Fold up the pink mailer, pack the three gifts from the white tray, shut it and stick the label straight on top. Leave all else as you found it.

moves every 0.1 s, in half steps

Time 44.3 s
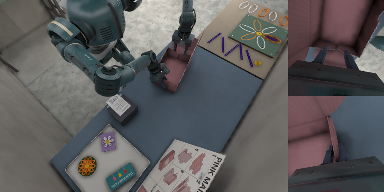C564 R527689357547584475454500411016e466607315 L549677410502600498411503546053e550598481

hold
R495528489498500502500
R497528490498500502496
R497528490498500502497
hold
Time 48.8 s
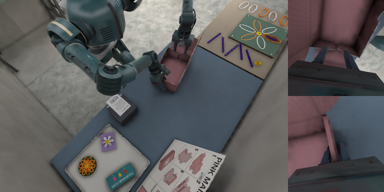C564 R526691356542586471452494412026e467607316 L549677410503600499411503546053e549598481

hold
R503536494494504497500
R503546494
R503548494
hold
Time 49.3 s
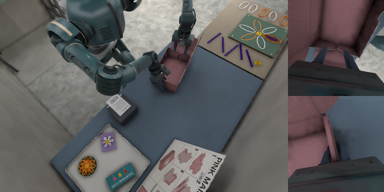C564 R526691356542586472452495412026e467608316 L549677410503600499411503546053e550598481

R503546494
hold
R505540495493504495497 L500514502
R506514497497500492500 L500500502
R510490499501498490500 L500478502
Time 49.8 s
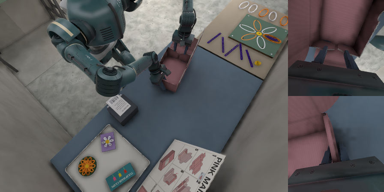C564 R526691357542587475453497412023e466608315 L549677410502600499411502546054e549598482

R513482496507498507500 L501444504500498502500
R513482492515500526500 L505416509498494502500
R511484493519500537500 L517422528497474510500e482478544
R511488495523500541500 L532442548495452520503e478492564
R510490497523500541500 L542468566493440523500
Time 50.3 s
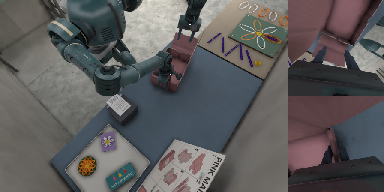C564 R529686355515599491454499411023e466605315 L554659418493600495403494522057e545594492

R508490497521500539486 L549488575493438523500
R504494499515500524500 L550496579493440523500
L550498579493440523500
R500502500 L549508577493440523500
L546522568493440523500
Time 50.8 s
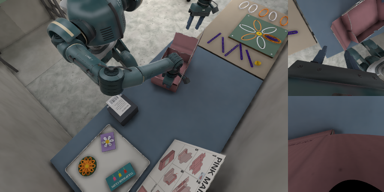C564 R529685355500600500454500411010e468609317 L567659439478595479410472467057e537604511

L527552538493440521500e482524528
L509576507495440522500e487526521
L497578490495440522500e492528513
L494568485493442521500
L494548487493450519500
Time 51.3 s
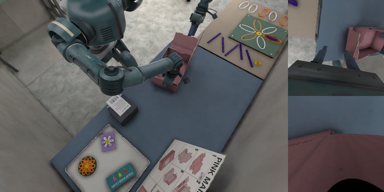C564 R530685355500600500454500411009e468609317 L568676440476589460448454429057e534611517

L495532491494460513500
L499516496497478508500
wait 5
R500502500
hold
hold
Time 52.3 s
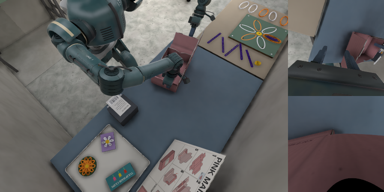C564 R530685355500600500454500411009e468609317 L568679439477587456460450423057e533613518

L491494479496500501500
L479486457492500503500
L471470444489500505500
L468460435489500507500
L463462427487500506500
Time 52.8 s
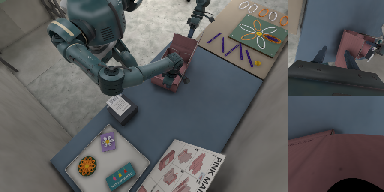C564 R530685355500600500454500411009e468609317 L562673428474582450462443427057e535611515

L460474422485500508500
L460490420485500508500e524488467
L460504420487500506500
L466520435489500507500
L477532457
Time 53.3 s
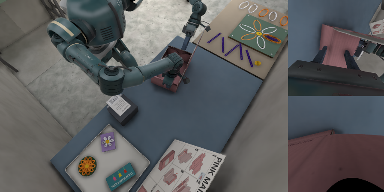C564 R530685355500600500454500411009e468609317 L552672407469574440466433434057e541610507

L487536476513500494500
L493536489535500478488
L495540493543492461500
L496536498543486447475
L498532502536486440500e515444429
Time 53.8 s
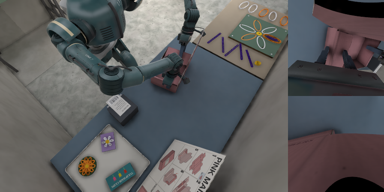C564 R529685354500600499454499411010e468608317 L551680405494593463457464417040e546600494

L499530504526488437490e518486438
L501528504516492442490e520524454
L507522509508496451491e518544472
L507522507501498462500e514552488
L509534511497496475493e508560499
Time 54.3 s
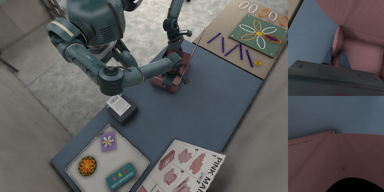C564 R529685354500600499454499411010e468609317 L551684406543588477453500412023e550604483

L508540513498496488500e504548501
L507546511
L507544511
L505538511
L505532509
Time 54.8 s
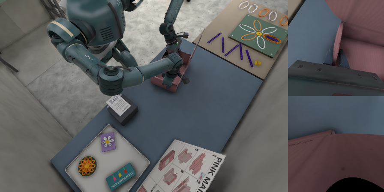C564 R529685354500600499454499411009e468609317 L552689407548584475454500411018e551610484

L505526509504498502491
L505524509504498501491
L505522509502498498491
L503522504502500498500
hold
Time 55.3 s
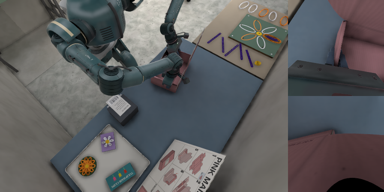C564 R529685354500600499454499411009e468609317 L552690408547585476454500411011e551610484

L503524504502498498496
L504530502502498498496
hold
L502530502
hold
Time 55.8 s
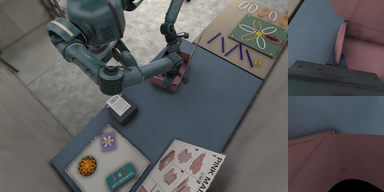C564 R529685354500600499454499411009e468609317 L552690408547585476454500411008e551611485

hold
hold
hold
L502532500502498498518
L502536500
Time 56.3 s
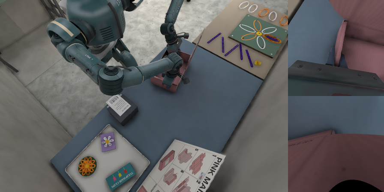C564 R529685354500600499454499411009e468609317 L552691408546585476454500411014e551611484

L505530505507494493500
L509526509511490489500
L509526507509490489500
hold
hold
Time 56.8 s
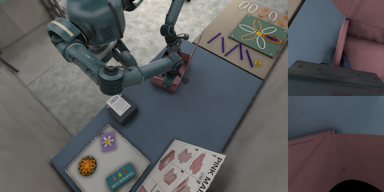C564 R529685354500600499454499411009e468609317 L552691409547586482456505411026e551611482

L506538501
L506548501
R502502498500500500500 L502502498500500500500
L504502499500500500500
hold
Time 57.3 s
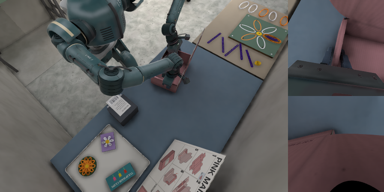C564 R529685354500600499454499411009e468609317 L552691408543588480454503411026e551611483

hold
hold
L509514507500494488500
L513520508498494486490
L509520507495496489500
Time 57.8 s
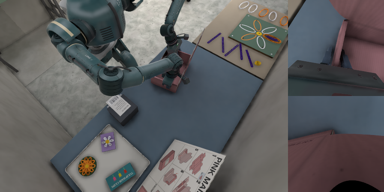C564 R529685354500600500454500411009e468609317 L552691408548585479455503411022e551611482

L507518507495498493480
L509520511499496494500
hold
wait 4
L507524507
L507530507
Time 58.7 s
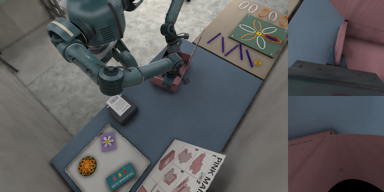C564 R529685354500600500454500411009e468609317 L552691408547585477454501411009e551612485

hold
hold
L507534507501496492517
L505536505503494492500
L509536509507490489500
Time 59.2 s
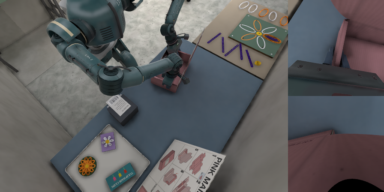C564 R529685354500600499454500411009e468609317 L552691408547586478455502411023e551612484

L511532511510488485500
Le509512465
hold
hold
hold
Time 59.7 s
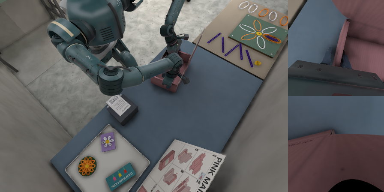C564 R529685354500600499454499411009e468609317 L553691409549586482457506410026e552611481

L507542505
L507552505
L502502498500500500500
R504502499 L504502499
hold
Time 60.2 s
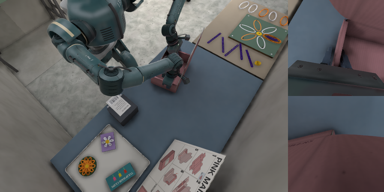C564 R529685354500600500454500411009e468609317 L553691409545587482456505411026e551611482

hold
hold
L495486507
L489468511
L487456508e496474514
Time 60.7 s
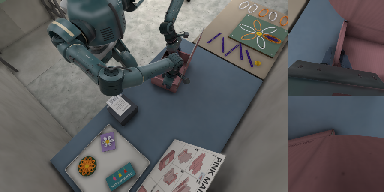C564 R529685354500600500454500411009e468609317 L551687410548586482457505410026e551610483

L487456508
L485456508
L485458508500498502500
L489458509496490518500
L495456511490482533500
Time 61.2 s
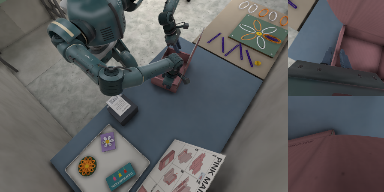C564 R529685354500600500454500411009e468609317 L547675412542589482461500408026e549604488

L504458513485476540500
L513460512482472546484
L523464511484472548500
L529468512484472548500
L533470512484472548500
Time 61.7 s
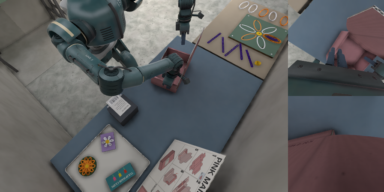C564 R529685354500600500454500411009e468609317 L553665416506596474492475404010e542605504

L534472514484472548500
L534474514484472548500
L534474514482472548500
L534474514484472546500e495502507
L535474513484472546500
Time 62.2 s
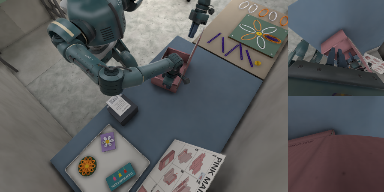C564 R529685354500600499454499411009e468609317 L562657420474586457531465412010e540608509

L535474509484472548500
L535476507484472548500
L538478501484472546500
L541480495484472546500
L542484489484472548500
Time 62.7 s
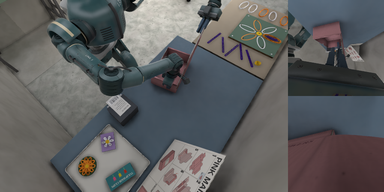C564 R529685354500600499454500411009e468609317 L573651420454561435567476430010e542610506

L540488483482472548500
L537490477482472548500e515538480
Re500500500 L534490472484472546500e510550481
L520494466487476539500e508544485
L505496460490482531500e503532490
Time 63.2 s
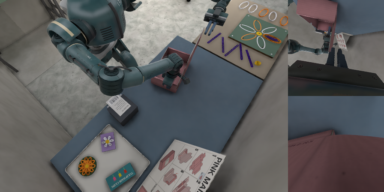C564 R529685354500600499454500411009e468609317 L581648413453531417587499451010e545620500

L491498463494490517500e501526496
L486500468e498518500
L487498478e496512503
L492500487
L497500494
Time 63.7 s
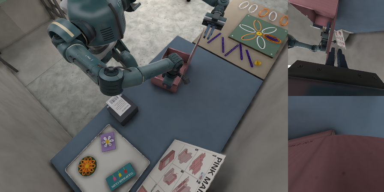C564 R529685354500600499454499411009e468609317 L578648406454527415588503453010e545625500

hold
hold
hold
L487502504
L474500511500500500512e485508526
L468500510e482516528
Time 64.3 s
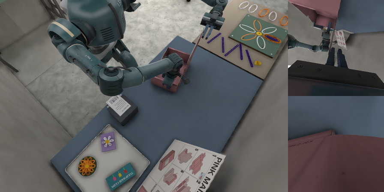C564 R529685354500600499454500411009e468609317 L575648407454527415588503453010e543625502

L467500506500500500526e483514526
L466500498e488510519
L467500488500500500522e490512513
L473502474e496516501
L478502465e504520488
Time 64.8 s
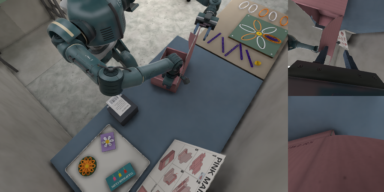C564 R529685354500600499455500411010e468609317 L567648406455528415589502454050e540629507

L479502459e508514483
L479502457500500500494
L482502455
L483502458500500500480
L489502462
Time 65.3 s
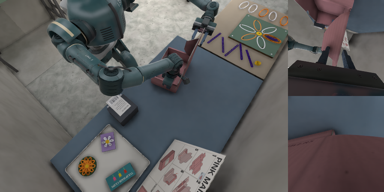C564 R529685354500600499454500411009e468609317 L562648395454527415588502453036e542632502

L496502467500500500480
L499502478
L498502488
L499500494
hold
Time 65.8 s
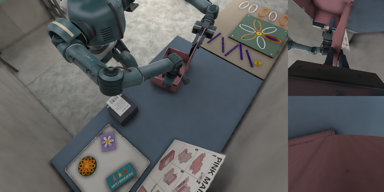C564 R529685354500600500454500411009e468609317 L561648391454527416588502453016e544633499

hold
L500500498500498500492
L500500498500498500492
L500500500500500500495
hold
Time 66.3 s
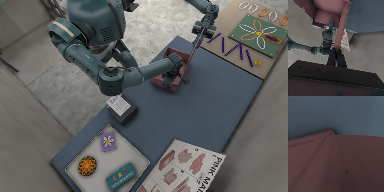C564 R529685354500600500454500411009e468609317 L561648391454527416588502453007e544633499

hold
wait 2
L502506502
L503510504
hold
hold
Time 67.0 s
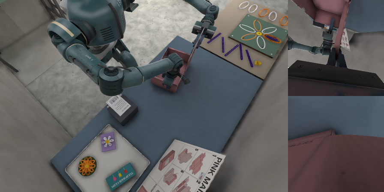C564 R529685354500600499454500411009e468609317 L562649391453526416588502452007e544633499

R500502500
hold
R500502500500500500514
hold
hold
hold
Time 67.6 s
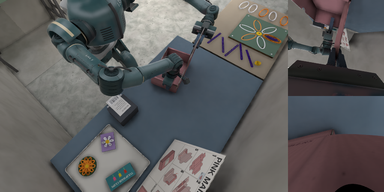C564 R529686354500600499454500411023e468609317 L562649391453526416588502452007e544633499

R498492500
R488450502
R474410499502502500500
R455412470500514500500
R440440436500530500500
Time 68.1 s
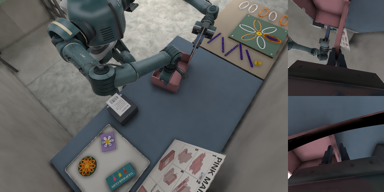C564 R524671352500600500450500413023e461601312 L562649391454526415588502453007e544633499

R437470411500546502500
R438490399500558502540e414486451
R443500394500564502540e413492457
R446502390500566500540e416500463
R450502389500566500539
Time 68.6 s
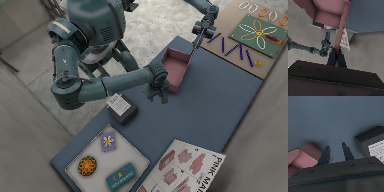C564 R507667325500600500413500451043e438598299 L562649391454526415588502453007e544633499

R450502389500566502500
R452502389500564502500
R452502389500564502500
R450504389498564500500e443506491
R450504389498564500500e450504494
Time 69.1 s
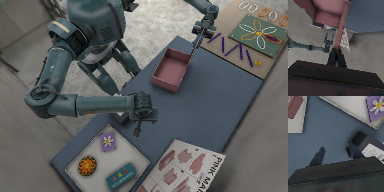C564 R494668294500600500401500510073e419601294 L562649391454526415588502453006e544633499

R452502389500564500500
R451502391500566502500
R449504391498566502500
R450504389498564502500
R452510389498564500500
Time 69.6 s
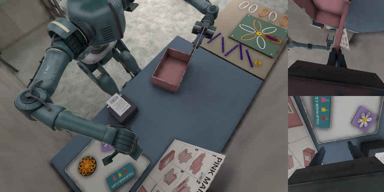C564 R480668264500600500425500566073e411604293 L562649391454526415588502453006e544633499

R453520395498560500500
R461536414500536500500e518516498
R470546436500512500500
R481544457
R489532474
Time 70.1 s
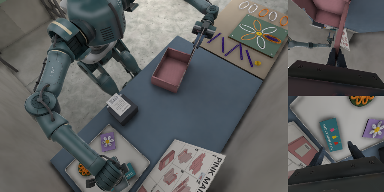C564 R470678243500600501447499585073e415609293 L562649391454526415588502453006e544633499

R495516489
hold
hold
R500500498
hold
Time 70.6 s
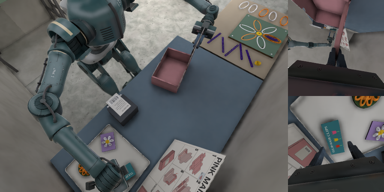C564 R469680242500600501447500585073e416610293 L562649391454526415588502453006e544633499

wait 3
R502500500
R504500501
hold
hold
R500500500
hold
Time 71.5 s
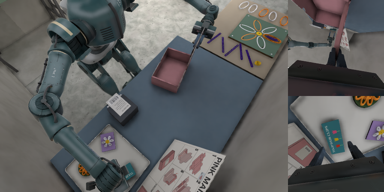C564 R469680242500600501447500585073e416610293 L562649391454526415588502453006e544633499

R498508498
R495520495
R491532493
R491534493
R495532493
